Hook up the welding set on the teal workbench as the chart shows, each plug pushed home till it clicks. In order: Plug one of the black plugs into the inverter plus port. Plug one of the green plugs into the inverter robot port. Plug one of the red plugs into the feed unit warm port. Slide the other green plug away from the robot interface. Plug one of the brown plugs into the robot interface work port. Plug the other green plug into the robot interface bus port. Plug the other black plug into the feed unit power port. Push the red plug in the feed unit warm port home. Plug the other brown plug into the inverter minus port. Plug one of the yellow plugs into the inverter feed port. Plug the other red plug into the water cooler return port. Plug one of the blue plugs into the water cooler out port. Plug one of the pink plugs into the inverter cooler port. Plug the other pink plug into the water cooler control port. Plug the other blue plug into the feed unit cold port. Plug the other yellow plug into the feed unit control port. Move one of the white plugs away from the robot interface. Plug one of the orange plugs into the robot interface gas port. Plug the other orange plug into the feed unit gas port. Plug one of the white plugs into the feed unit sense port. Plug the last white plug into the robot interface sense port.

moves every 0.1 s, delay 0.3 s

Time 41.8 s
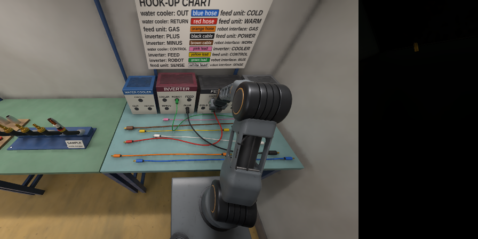C550 R557644392499592539600500502014e546548304

hold
R500498499
R501488497
R503479493500502500500
R512482486500508500500
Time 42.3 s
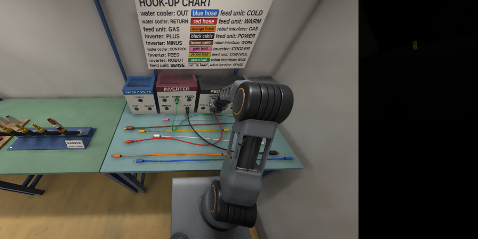C550 R557644391500592539600500501028e546548304

R522492482500515501500
R526498483500518501500
R526499487500518500500
R527499490500518500500
R527501491500518501500
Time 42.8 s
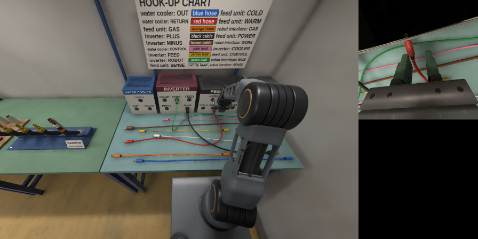C550 R562637386504592539599501489028e547544297

R526501494500518501500
R526502496500518500500
R526502497500518500500
R526502498500518500500
R526502499500518500500
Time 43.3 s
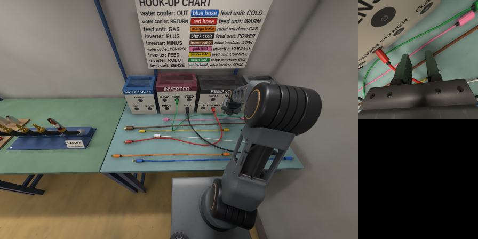C550 R577637380515592536590502456028e549543295

R526503500501518500500
R526503501501518500500
R525504501500518500500
R525504501500518500500
R525504501501517500500
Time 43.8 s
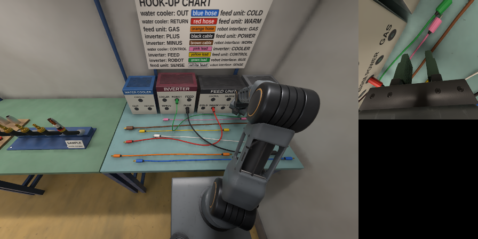C550 R591638379526592529569503428028e553546298

R526505501501518500500
R526506501501518500500
R525506503501518500500
R525507503500518500500
R524508505500517500500
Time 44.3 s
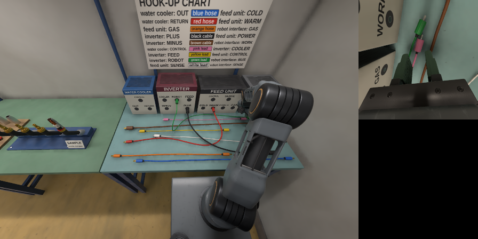C550 R605640380534592519541504409028e558550304

R523508506501517500500
R520507505501514500500
R514505504500510500500
R507503502500505500500
R502501501
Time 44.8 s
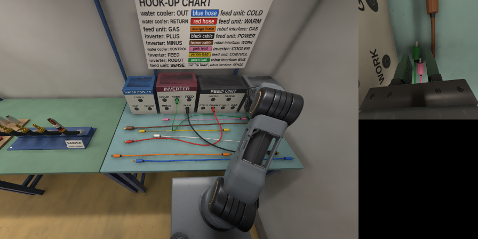C550 R619645382538592507507505400028e565559312

hold
hold
R499508503498497499504
R499516506496495498500
R499518506496496499500
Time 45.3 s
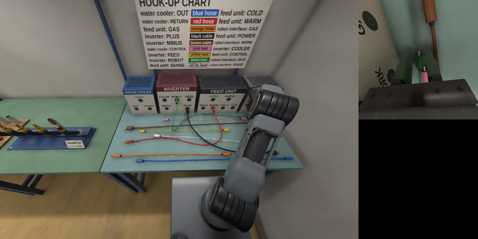C550 R623646383539592504498505400028e568562314

R499516503498497499500
R496513501
R492509500500500500500
R490504499
R489502500
